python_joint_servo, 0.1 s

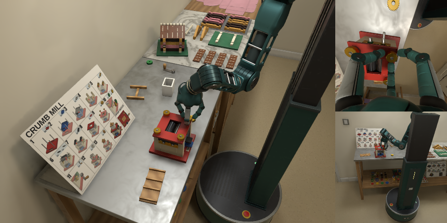R joints -65 11 114 -44 -112 -118, 289 282 993, 0 0 -100, -95 32 0, 34, tips 0 -25 152, 22 13 153, -21 12 152. Torso joints 797. Base. Camera 89 965 1700, 28 -67 -69, -92 -39 0
arm.servo_j([-1.137, 0.195, 1.981, -0.763, -1.955, -2.061])
arm.gripper.move(0.034)
arm.move_thumb(0.000, -0.025, 0.152)
arm.move_index(0.022, 0.013, 0.153)
arm.move_middle(-0.021, 0.012, 0.152)
torso.move(0.797)
base.move(0.000, 0.000, 0.000)

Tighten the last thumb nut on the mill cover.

arm.servo_j([-1.138, 0.183, 1.998, -0.746, -1.930, -2.098])
arm.move_index(0.022, 0.012, 0.153)
arm.move_middle(-0.022, 0.012, 0.152)
